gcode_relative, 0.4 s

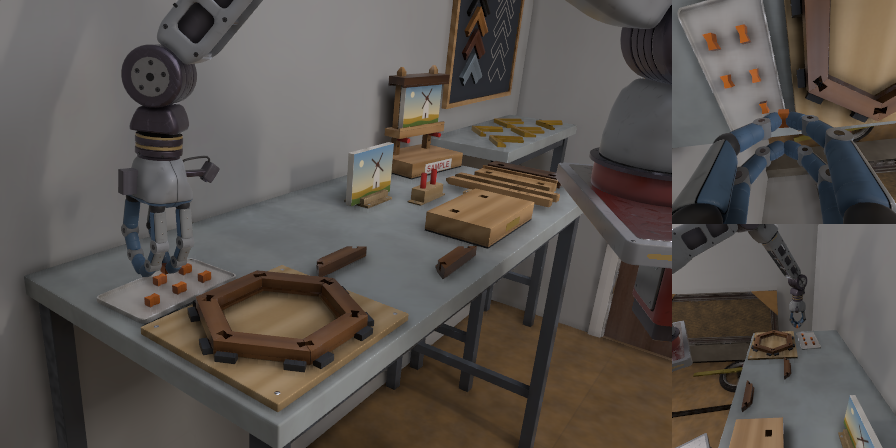R 853 119 904, 5 7 -100, -81 59 0, 3, tips 18 -9 147, 18 10 147, -18 5 146, -18 -6 145. Base. Camera 527 835 1252, 11 -93 -35, -99 -13 5

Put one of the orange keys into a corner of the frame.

G91 G1 X-96.6 Y40.7 Z1.3 A-0.1 B-0.2 C-11.7 S0.0
